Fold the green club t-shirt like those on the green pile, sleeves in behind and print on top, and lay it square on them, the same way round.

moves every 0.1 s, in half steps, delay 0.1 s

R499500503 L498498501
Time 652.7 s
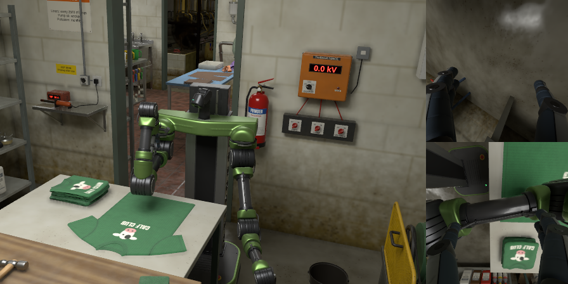C519 R435684717500600500482500402126t500425646i512574647m488574647e429709673 L575832587508588453520545587126t500575645i512426647m488426647e555769684

R499498503 L498496501
R499492503e500496500 L499492503e501492497
R499484503e498488501 L501484502e501484497
R499476503e498482501 L501476502e501474497
R499470503e498474501 L501468502e501466497
R498462501e498468501 L498460501e501458497
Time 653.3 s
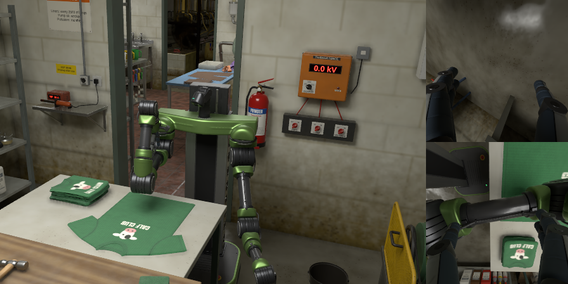C519 R435681717500600500482500402126t500425646i512574647m488574647e429707673 L575829587508588453520545587126t500575645i512426647m488426647e555768684

R498456501e498460501 L498452501e501452497
R499448503e498452501 L498446501e499448498
R499442503e500444500 L499438503e501448497
R499440503e500442500 L499438503e501448497
R499442503e500446500 L501440502e501448497
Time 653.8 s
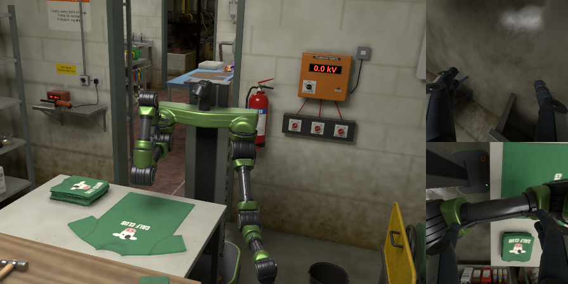C519 R435670717500600500482500402126t500425646i512574647m488574647e429696672 L575818587508588453520545587126t500575645i512426647m488426647e555758684

R499448503e498452501 L501446502e501448497
R499450503e498454501 L500448500e501448497
R499450503e498454501 L498450501e501448497
R499452503e498456501 L498452501e501448497
R499450503e498454501 L499448503e501448497
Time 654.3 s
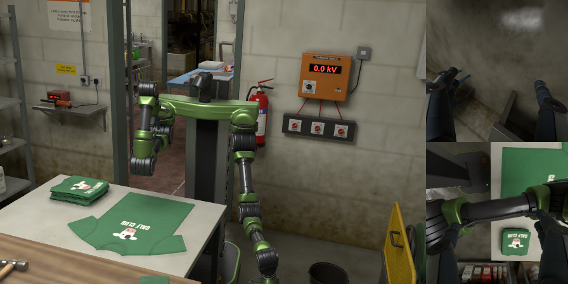C519 R435658717500600500482500402126t500425646i512574647m488574647e429685672 L575806587508588453520545587126t500575645i512426647m488426647e555747684

R499450503e498454501 L499446503e501448497
R499450503e498454501 L499446503e501448497
R498452504e498456501 L498450501e501446497
R497450502e498454501 L498448501e501446497
R498448501e498454501 L500448500e501446497
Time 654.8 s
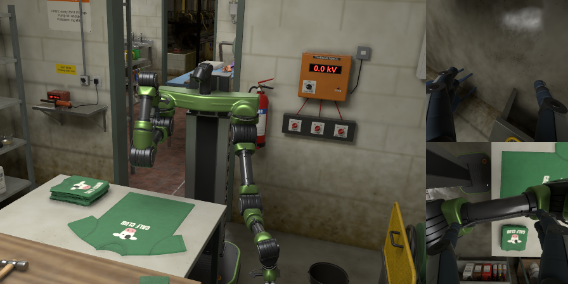C519 R435647717500600500482500402126t500425646i512574647m488574647e429674672 L575795587508588453520545587126t500575645i512426647m488426647e555736684

R499448503e500454500 L501448502e501448497
R499450503e500454500 L501450502e501448497
R499452503e500456500 L499450503e501448497
R499452503e498456501 L499448503e501448497
R499452503e498456501 L499448503e501448497
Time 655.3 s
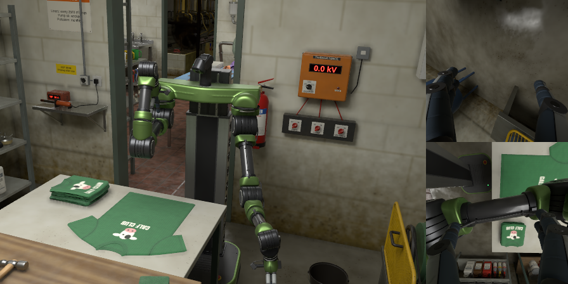C519 R435636717500600500482500402126t500425646i512574647m488574647e429663672 L575784587508588453520545587126t500575645i512426647m488426647e555725684

R499450503e498454501 L498448501e501448497
R499450503e498454501 L498450501e499448496
R499450503e498454501 L498450501e499448496
R498452504e498456501 L499450503e501448497
R498452504e498456501 L499450503e501446497
